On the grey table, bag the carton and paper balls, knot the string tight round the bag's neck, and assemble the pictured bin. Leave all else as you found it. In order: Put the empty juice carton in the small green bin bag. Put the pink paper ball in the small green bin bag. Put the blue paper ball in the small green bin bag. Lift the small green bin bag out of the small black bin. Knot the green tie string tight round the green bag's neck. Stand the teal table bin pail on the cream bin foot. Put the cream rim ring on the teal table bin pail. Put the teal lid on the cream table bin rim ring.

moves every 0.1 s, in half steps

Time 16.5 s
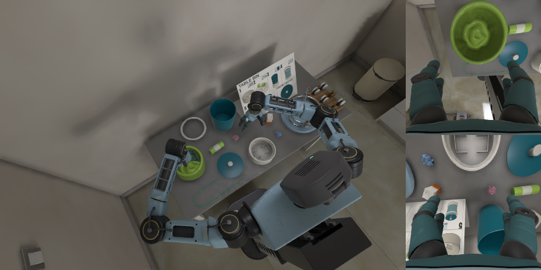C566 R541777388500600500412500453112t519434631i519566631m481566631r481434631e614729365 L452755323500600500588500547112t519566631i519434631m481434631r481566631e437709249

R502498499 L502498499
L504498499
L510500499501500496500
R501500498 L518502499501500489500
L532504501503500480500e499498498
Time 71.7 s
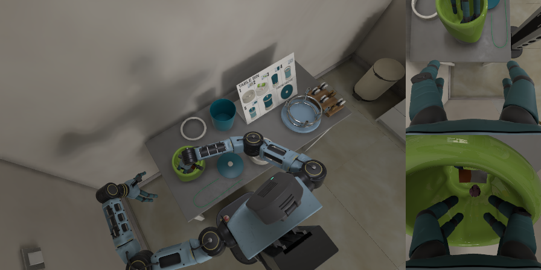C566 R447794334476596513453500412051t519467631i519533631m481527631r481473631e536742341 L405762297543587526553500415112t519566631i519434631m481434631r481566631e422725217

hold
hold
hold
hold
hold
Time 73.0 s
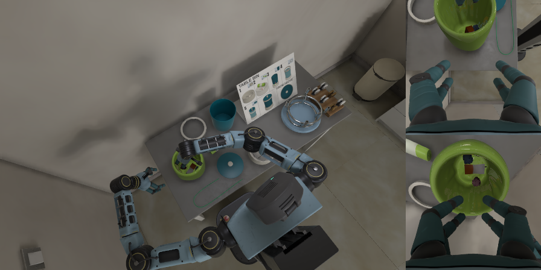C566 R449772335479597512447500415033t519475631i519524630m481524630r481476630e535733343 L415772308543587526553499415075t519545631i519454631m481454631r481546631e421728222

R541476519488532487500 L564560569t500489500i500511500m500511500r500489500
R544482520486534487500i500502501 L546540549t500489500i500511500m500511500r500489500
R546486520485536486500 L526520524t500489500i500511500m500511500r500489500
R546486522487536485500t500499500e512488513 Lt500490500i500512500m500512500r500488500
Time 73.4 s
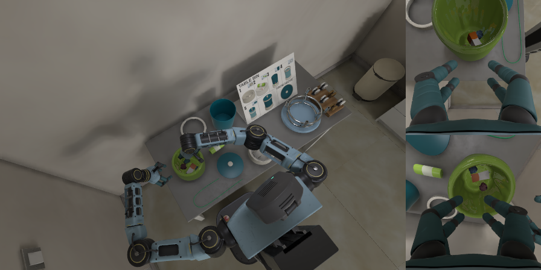C566 R456769339488599508432498426035t519475631i519526631m481525630r481475631e537732345 L422779316543587526553499415052t519533631i519465632m481465632r481535632e420731228

R548486521487536485500e513482517 L504500499t500495500i500505500m500505500r500495500
R546486522488536487500e516476520 Lt500496500i500506500m500506500r500494500
R544488520488534487500e518480518 Lt500496499i500505499m500505499r500495499
R531492514491522490500e509486510 Lt500492498i500511497m500511497r500489497
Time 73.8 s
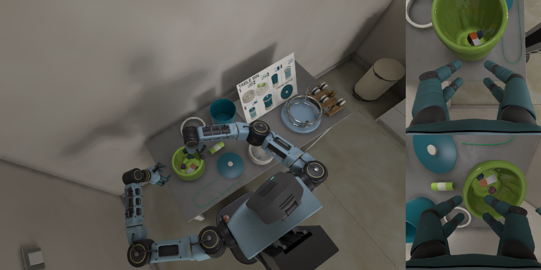C566 R464767343498600501417499445037t519474631i519526631m481525631r481475631e540729349 L422779316543587526553500415035t519525631i519473631m481474631r481527631e420730228

Lt500500499i500502500m500502500r500498500
Lt500502500m500499500
R504498499 Lt500504501
Li500498500r500502500
L504502501t500503501i500497500m500497501r500503500
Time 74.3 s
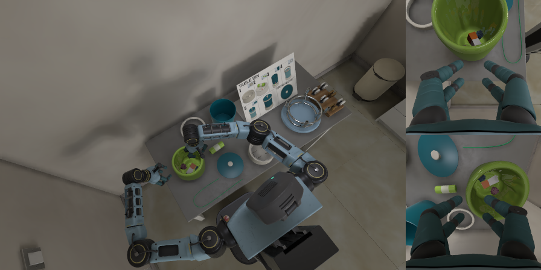C566 R465766343500600500415500447037t519474631i519526631m481525631r481475631e540728349 L422779316543587526553500415035t519526631i519475631m481475631r481525631e420730228

L506524505t500502500i500497500m500497500
L507552508501500502500
L507570510m500499500
L507578510r500501500
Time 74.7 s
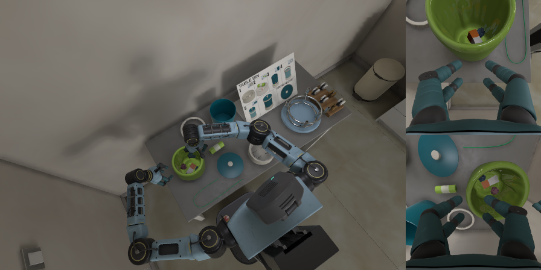C566 R465766343500600500415500447037t519474631i519526631m481525631r481475631e540728349 L422785317542587526553500415039t519528631i519472631m481472631r481527631e420733229

L510578512
L510576512
L514568511e502518520
L514558511
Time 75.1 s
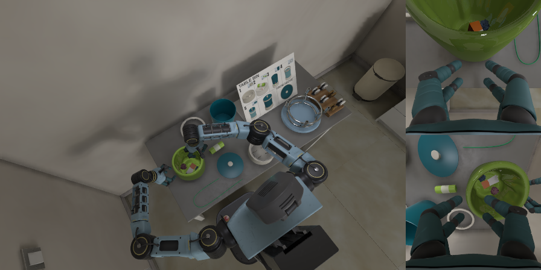C566 R465766343500600500415500447037t519474631i519526631m481525631r481475631e540728349 L424800320543587526553500415040t519528631i519472631m481472631r481528631e420737233

L518542511
L522532512
L524526512
L522522512
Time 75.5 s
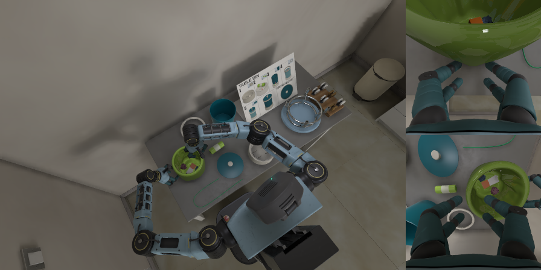C566 R465766343500600500415500447037t519474631i519526631m481525631r481475631e540728349 L427807322542587526553500415040t519528631i519472631m481472631r481528631e420739235

L517514508
hold
hold
hold
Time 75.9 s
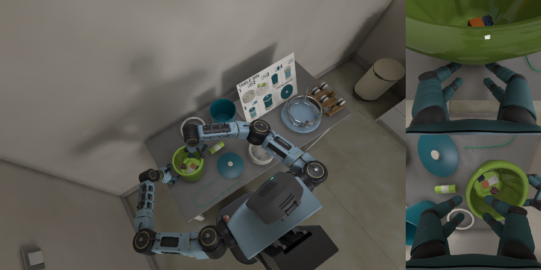C566 R465766343500600500415500447037t519474631i519526631m481525631r481475631e540728349 L429809323542587526553500415040t519528631i519472631m481472631r481528631e421740236

hold
L502498499
R504498501500502500500
Lt500495500i500505500m500505500r500495500
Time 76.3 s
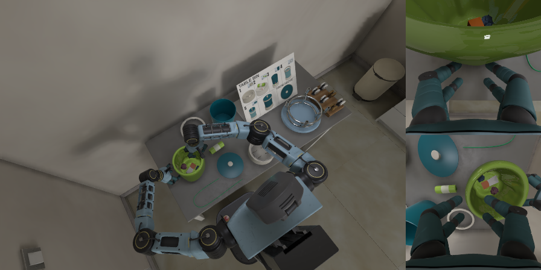C566 R465766343500600500415500447037t519474631i519526631m481525631r481475631e540728349 L429809323542587526553500415040t519528631i519472631m481472631r481528631e421740236

hold
Lt500495500i500505500m500505500r500495500
Lt500495500i500505500m500505500r500495500
R504500499 Lt500495500i500505500m500505500r500495500
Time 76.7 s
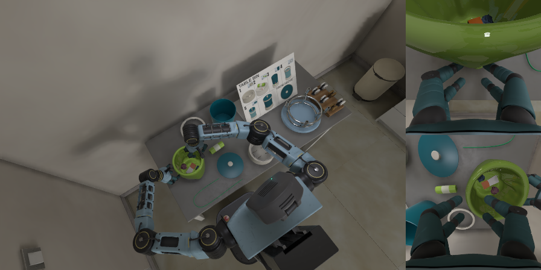C566 R465766343500600500415500447037t519474631i519526631m481525631r481475631e540728349 L428809323542587526553500415030t518523631i519477631m481478631r481522631e421740236

Lt500495500i500505500m500505500r500495500
Lt500495500i500506500m500505500r500495500
Lt500495500i500506500m500505500r500495500
Lt500495500i500506500m500505500r500495500
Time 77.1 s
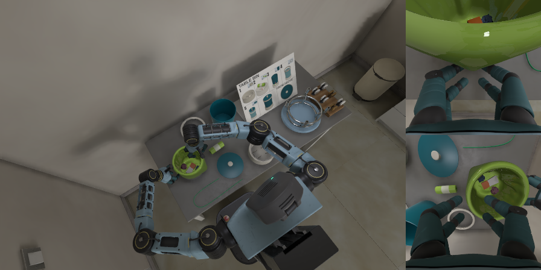C566 R465766343500600500415500447037t519474631i519526631m481525631r481475631e540728349 L428809323542587526553500415019t518517631i519482632m481483631r481517631e421740236

Lt500495500i500506500m500505500r500495500
Lt500495500i500506500m500505500r500495500
Lt500495500i500507499m500505500r500495500
Lt500495500i500507499m500505500r500495500
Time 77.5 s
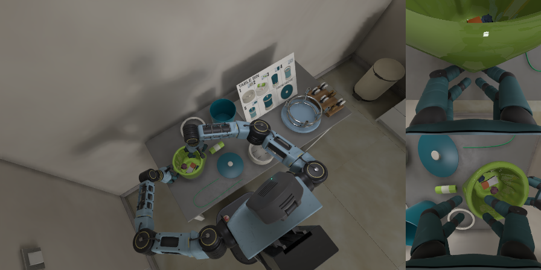C566 R465766343500600500415500447037t519474631i519526631m481525631r481475631e540728349 L429809323542587526553500415009t518512631i519487632m481488631r481512631e421740236

Lt500494500i500506500m500505500r500495500
Lt500494500i500505500m500505500r500495500
Lt500494500i500505500m500505500r500495500
Lt500493499i500507499m500506500r500494500
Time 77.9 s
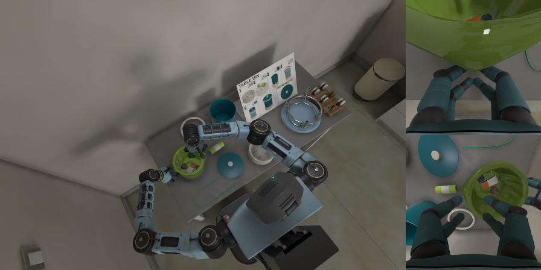C566 R465766343500600500415500447037t519474631i519526631m481525631r481475631e540728349 L429809323542587526553500415000t518507632i519491632m481493632r481507632e421740236

Lt500495499i500506499m500506500r500494500
Lt500490495i500513494m500511495r500489495
Lt500482491i500524487m500522487r500478487
Lt500480490i500527486m500524486r500476486
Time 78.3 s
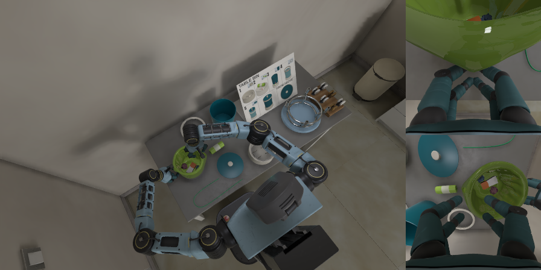C566 R465766343500600500415500447037t519474631i519526631m481525631r481475631e540728349 L429809323542587526553500415000t518507633i519491633m481495632r481505632e421740236

Li500527485m500524486r500476486
Lt500480489i500528484m500524485r500476485
Lt500479489i500529484m500525485r500475485
Li500530483m500526484r500474484
Lt500478488i500531482m500527483r500473483
Li500531481
Lt500477487i500532481m500528482r500472482
L502494499t500476486i500533479m500529480r500471480
L499482496i500534479m500530480r500470480
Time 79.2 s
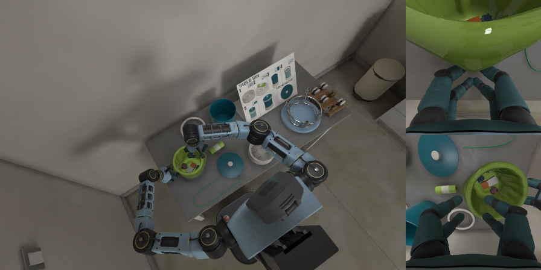C566 R465766343500600500415500447037t519474631i519526631m481525631r481475631e540728349 L429809323542587526553500415000t518507633i519491633m481495632r481505632e421740236

L494468493t500475485i500534478m500531479r500469479
L494460493i500535477
L494456493t500474485m500532478r500468478
L496454495t500474484i500537475m500532477r500468477
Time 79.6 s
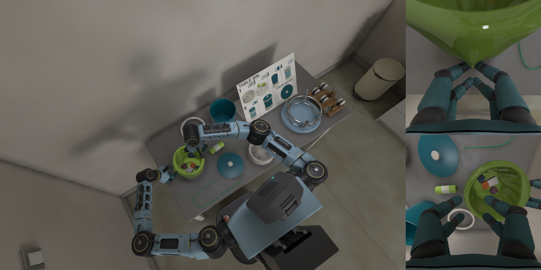C566 R465766343500600500415500447037t519474631i519526631m481525631r481475631e540728349 L427803322542587526553500415000t518507633i519491633m481495632r481505632e420738234

L497454497t500473483m500533476r500467476
L499454498i500538474m500534475r500466475
L499454498t500472483i500538473
L501454498t500472482i500539472m500535474r500465474
